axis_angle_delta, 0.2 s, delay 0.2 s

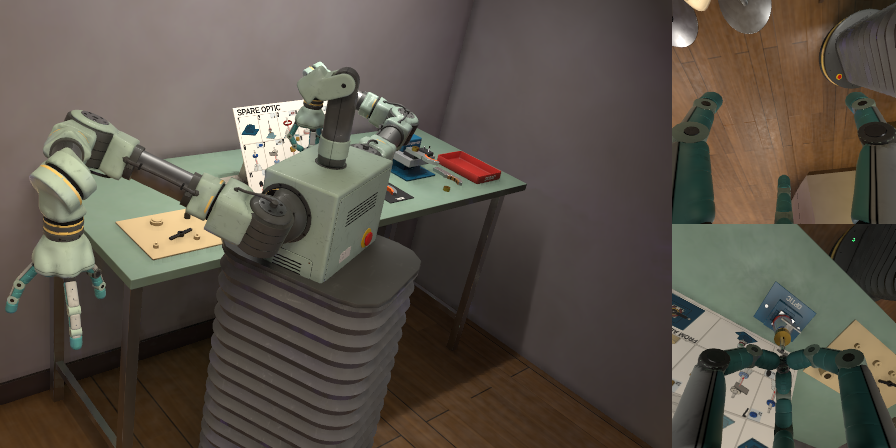R 364 -541 187, 0 0 -100, 26 97 0, 10, tips 0 -14 131, 11 6 132, -11 6 132. L 187 578 258, 0 0 -100, 0 -100 0, 142, tips 0 82 147, 71 -41 147, -71 -41 147. Base. Camera -564 1287 987, 35 -82 -45, -87 -46 18

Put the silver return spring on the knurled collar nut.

right position: 0.1 0.0 -2.1; rotation: -0.97 0.22 -0.11 0.1; gripper: 0.0; thumb: 0.0 0.3 -0.2; index: -0.4 -0.2 -0.3; middle: 0.4 -0.2 -0.2
left position: 0.0 0.0 0.0
base: 0.0 0.0 0.0
